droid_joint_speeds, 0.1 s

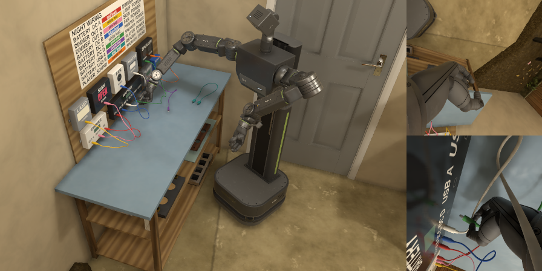R joints 77 79 -116 77 144 -14 124, 536 -535 838, 97 18 -17, -17 -3 -99, 0, tips 15 30 90, 15 47 92, 5 38 53, -8 36 47, -18 36 42. L joints -46 137 26 130 40 -49 -69, 526 246 993, 98 8 -19, 19 1 98, 12, tips 14 -22 91, 14 -57 91, 5 -36 62, -8 -34 56, -18 -33 50. Torso joints 711. Base. Camera 1483 1099 2120, -52 -57 -64, -75 66 3

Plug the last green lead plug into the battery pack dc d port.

[-0.04, -0.05, 0.09, -0.18, 0.08, -0.13, -0.08, 1.00, 0.000, 0.000, 0.000, 0.000, 0.000, 0.000, 0.000, 0.000, 0.000, 0.000, 0.000, 0.000, 0.000, 0.000, 0.000, 0.00, 0.00, 0.00, 0.00, 0.00, 0.00, 0.00, 0.85, 0.000, 0.000, 0.000, 0.000, 0.000, 0.000, 0.000, 0.000, 0.000, 0.000, 0.000, 0.000, 0.000, 0.000, 0.000, 0.000, 0.000, 0.000, 0.00]
